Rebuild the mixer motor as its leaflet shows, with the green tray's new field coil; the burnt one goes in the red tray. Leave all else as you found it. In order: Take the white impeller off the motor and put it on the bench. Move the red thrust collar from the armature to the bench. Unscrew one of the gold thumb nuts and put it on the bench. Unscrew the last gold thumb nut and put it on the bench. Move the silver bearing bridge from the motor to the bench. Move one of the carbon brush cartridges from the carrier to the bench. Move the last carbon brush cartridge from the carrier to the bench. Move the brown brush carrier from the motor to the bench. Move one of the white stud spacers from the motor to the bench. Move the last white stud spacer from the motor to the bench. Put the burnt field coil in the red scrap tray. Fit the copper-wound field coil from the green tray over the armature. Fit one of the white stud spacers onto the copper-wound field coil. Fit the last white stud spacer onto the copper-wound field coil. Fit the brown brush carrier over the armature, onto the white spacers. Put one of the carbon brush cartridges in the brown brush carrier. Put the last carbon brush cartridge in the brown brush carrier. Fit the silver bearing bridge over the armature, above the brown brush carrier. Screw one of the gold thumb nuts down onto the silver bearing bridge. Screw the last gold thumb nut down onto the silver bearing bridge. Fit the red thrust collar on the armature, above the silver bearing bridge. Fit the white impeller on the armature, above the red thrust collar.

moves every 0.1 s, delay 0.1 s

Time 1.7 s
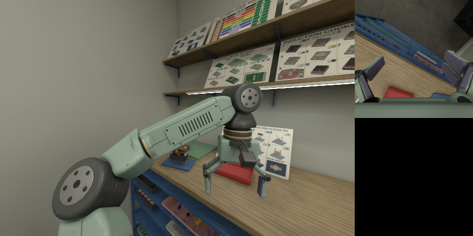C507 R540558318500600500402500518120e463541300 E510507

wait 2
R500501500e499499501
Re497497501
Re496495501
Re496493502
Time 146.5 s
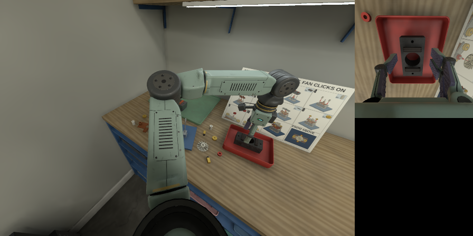C542 R582600336500600500551500586074e493542326 E503542

R461495536500501501500e471507497
R460496537500501500500
R460496538500502500500
R461496537
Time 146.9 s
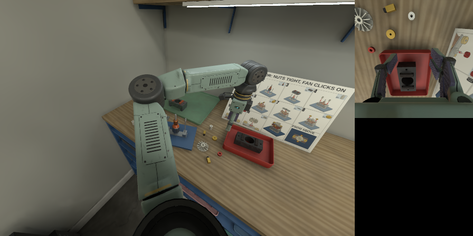C542 R565598352501600500553500585074e481545324 E503542

R460497538500501501500
R460498538
R460497538
R460497537501501500500
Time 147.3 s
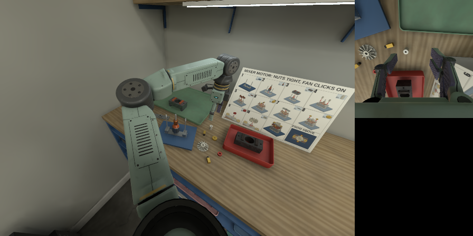C542 R549597368500600499554500584074e472547322 E503542

R460497538501502500500
R461497537
R460497538500501501500
R460498538
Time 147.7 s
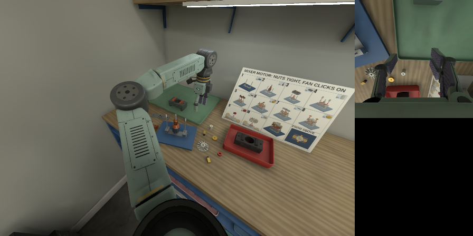C542 R531595384501600500556500583074e468548321 E503542

R462498537501501501500
R463498536
R465498533501501500500
R470498529
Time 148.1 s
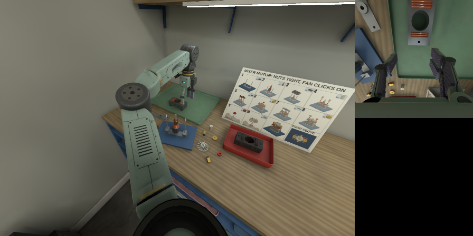C542 R514595400500600499557501582074e470550323 E503542

R477498523501501500500
R484499516501501501500
R491500510
R495500506
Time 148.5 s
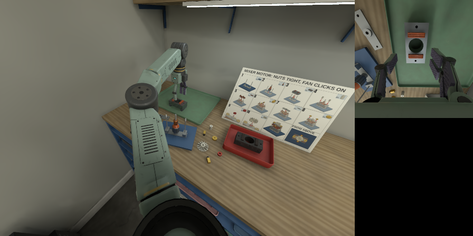C542 R505594409500600499558500582074e475552325 E503542

R498499503
hold
hold
hold
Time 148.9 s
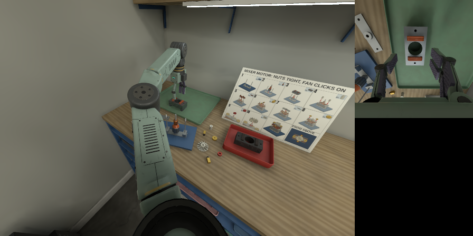C542 R504594410500600500558500582074e477552326 E503542

R499512503500501500500
R498524505
R498528504
R499524502
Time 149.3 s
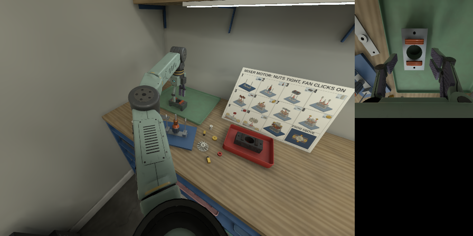C542 R504600411500600500559500581074e477554326 E503542

R500519500
R501513500
R500508500
R500505500
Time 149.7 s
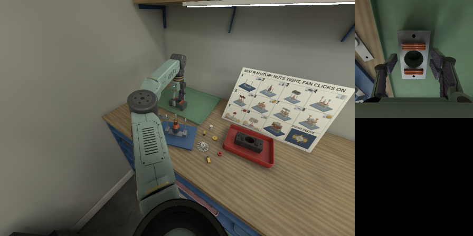C542 R504608411500600500559500581074e474558326 E503542

hold
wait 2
R500500500500500500473
hold
hold
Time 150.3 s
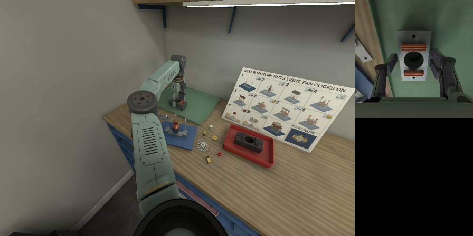C542 R504608411500600500559500581074e474559327 E503542

hold
hold
hold
hold
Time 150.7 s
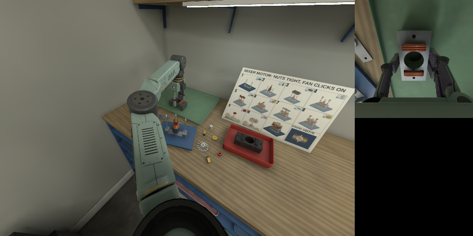C542 R504609411500600500559500581058e474559327 E503542

hold
R500495500
R500488500
R500478495500499500500
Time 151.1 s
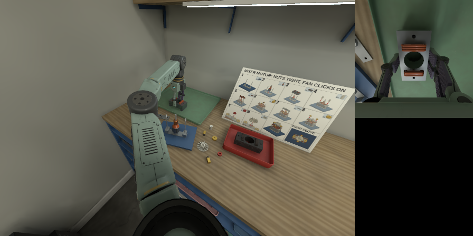C542 R504608411500600500559500581058e474559326 E503542

R500469486500497500500
R499463475501495500500
R498463466500494500500
R497465459499494500500
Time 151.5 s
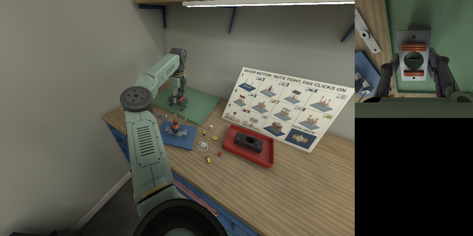C542 R503598405500600500555500583058e469553323 E503542

R498467456499494499500e468484475
R498468454500494499500
R497470455499494500500
R498472454499494500500
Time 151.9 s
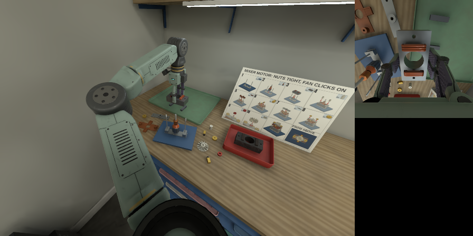C542 R503585387500600501547499588058e456545312 E503542

R498474453499494500500
R498475452499494500500
R498477453499494499500
R498482457499494499500
